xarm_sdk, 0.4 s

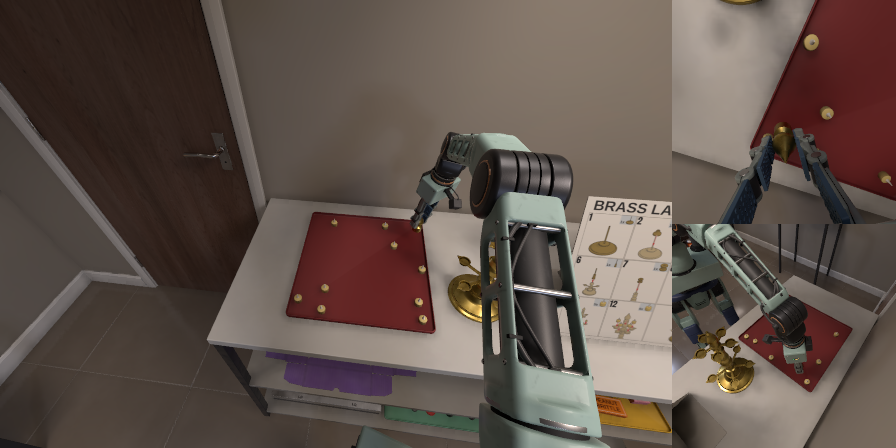R 708 170 100, 10 14 -98, -82 57 0, 30. Camera -4 166 727, 66 27 -70, 38 -93 0
arm.set_servo_cartesian([707.7, 169.6, 100.1, -179.8, 10.2, -124.7])
arm.set_gripper_position(183)

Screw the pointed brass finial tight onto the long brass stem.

arm.set_servo_cartesian([691.0, 146.5, 179.3, -180.1, 9.8, -104.0])
arm.set_gripper_position(0)
